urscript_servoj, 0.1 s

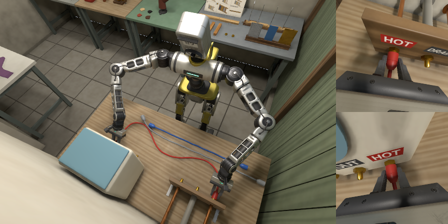R joints 90 55 -120 85 -127 32 -118, 590 -362 59, 62 -4 -78, -6 -100 0, 29. L joints 67 52 -86 76 -124 38 -144, 628 337 59, 65 -4 -76, -6 -100 0, 29. Torso joints 446. Base. Camera 806 225 1172, -44 -28 -86, -41 91 -8
servoj([1.5628, 0.9655, -2.0982, 1.4854, -2.2179, 0.5600, -2.0618]) # right
rq_move(188) # right
servoj([1.1753, 0.9023, -1.4948, 1.3239, -2.1606, 0.6582, -2.5203]) # left
rq_move(188) # left
set_torso([0.446])
set_base([0.000, 0.000, 0.0000])

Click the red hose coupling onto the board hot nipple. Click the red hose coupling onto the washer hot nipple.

servoj([1.5617, 0.9799, -2.0948, 1.5077, -2.2406, 0.5676, -2.0441]) # right
rq_move(255) # right
servoj([1.1702, 0.9142, -1.4947, 1.3442, -2.1715, 0.6594, -2.5057]) # left
rq_move(212) # left
